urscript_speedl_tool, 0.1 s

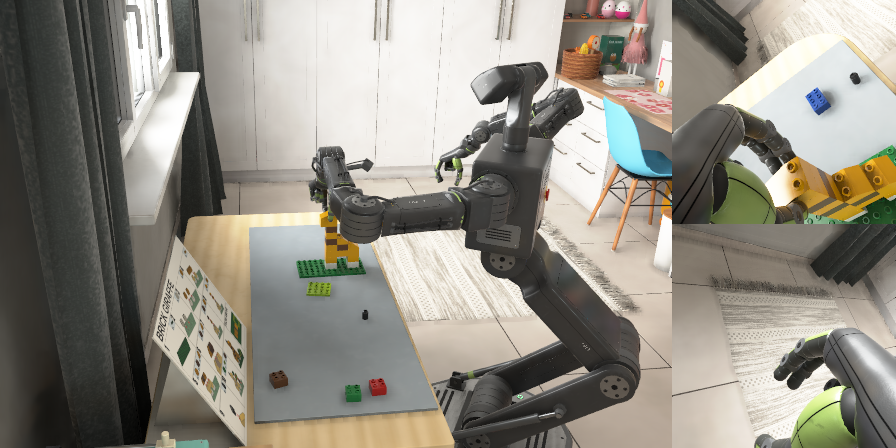R 417 821 2266, -1 100 -2, -80 0 60, 50, tips 15 14 124, 24 79 125, 6 79 126, -10 40 66, -21 39 60. L -8 729 1729, 0 100 1, 16 1 -99, 29, tips 14 -23 124, 23 -67 125, 6 -67 124, -10 -43 56, -22 -42 51. Base. Camera 911, 1 40 92, 100 -1 0

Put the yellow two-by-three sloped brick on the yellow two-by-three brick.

speedl(in_tool([0.000, 0.000, 0.000, 0.00, 0.00, 0.00]), a=5) # right
rq_move(124) # right
set_thumb([0.000, 0.000, 0.000]) # right
set_index([0.000, 0.000, 0.000]) # right
set_middle([0.000, 0.000, 0.000]) # right
set_ring([0.000, 0.000, 0.000]) # right
set_little([0.000, 0.000, 0.000]) # right
speedl(in_tool([-0.001, 0.000, -0.046, 0.00, 0.00, 0.00]), a=5) # left
rq_move(176) # left
set_thumb([0.000, 0.000, 0.000]) # left
set_index([0.000, 0.000, 0.000]) # left
set_middle([0.000, 0.000, 0.000]) # left
set_ring([0.000, 0.000, 0.000]) # left
set_little([0.000, 0.000, 0.000]) # left
set_base([0.000, 0.000, 0.00])
